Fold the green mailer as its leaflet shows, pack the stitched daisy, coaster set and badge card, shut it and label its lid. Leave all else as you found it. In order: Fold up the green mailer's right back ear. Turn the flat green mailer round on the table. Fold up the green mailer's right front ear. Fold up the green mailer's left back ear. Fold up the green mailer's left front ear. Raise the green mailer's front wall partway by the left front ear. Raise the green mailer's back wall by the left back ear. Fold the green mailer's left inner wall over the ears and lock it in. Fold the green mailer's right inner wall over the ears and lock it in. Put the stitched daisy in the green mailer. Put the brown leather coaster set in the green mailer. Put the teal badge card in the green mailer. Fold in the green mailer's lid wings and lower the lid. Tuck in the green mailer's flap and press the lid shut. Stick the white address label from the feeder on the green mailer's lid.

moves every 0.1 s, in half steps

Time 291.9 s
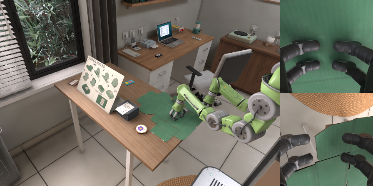C537 R637737510474592471438461432047t518469630i518531631m482531631r482469631e698688467 L584737496500600500419500442018t518517630i518483630m482483630r482517630e617674427

R484524485 Lr500506503
R479508481
R482502484
R488496489 Li500492504m500494503
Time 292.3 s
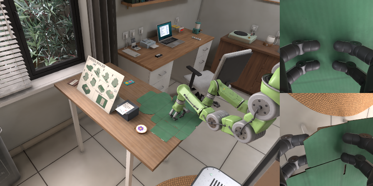C537 R633738507474592472438462432047t518469630i518531631m482531631r482469631e699688466 L584737496500600500419500442019t518517630i518483630m482482630r482518630e617674427

R494488495501500499500 Lt500505505
R494478498503500497500
R493470499505500494500 Lr500506504
R490464494507500493500 Li500492504
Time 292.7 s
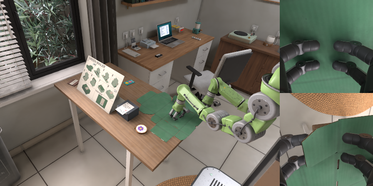C537 R633732506477594475437466431047t518469630i518531631m482531631r482469631e699688466 L584737496500600500419500442019t518517630i518483630m482482631r482518630e617674427

R484460485508500491500
R475460478509500490500 Li500492504
R466464470509500490500
R458474463508500491500
